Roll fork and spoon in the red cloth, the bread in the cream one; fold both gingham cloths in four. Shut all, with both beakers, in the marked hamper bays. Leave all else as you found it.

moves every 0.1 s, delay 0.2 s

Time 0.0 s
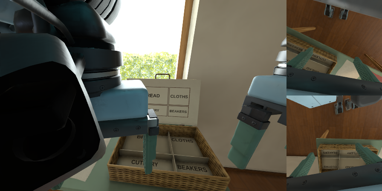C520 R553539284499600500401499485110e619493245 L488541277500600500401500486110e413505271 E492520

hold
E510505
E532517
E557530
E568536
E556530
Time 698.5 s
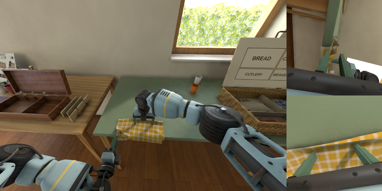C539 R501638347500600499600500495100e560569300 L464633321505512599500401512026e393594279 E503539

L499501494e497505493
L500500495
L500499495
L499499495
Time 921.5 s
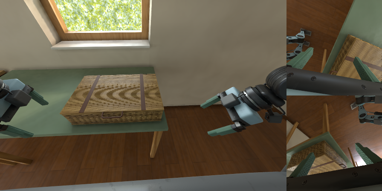C546 R561586303453588510480500402110e645548248 L410577297499599510479490597110e358543239 E497546

hold
hold
hold
hold
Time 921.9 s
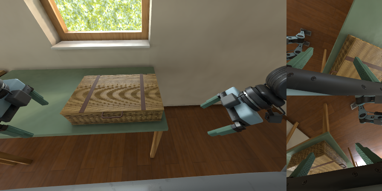C546 R561586303453588510480500402110e645548248 L410577297499599510479490597110e358543239 E497546

done
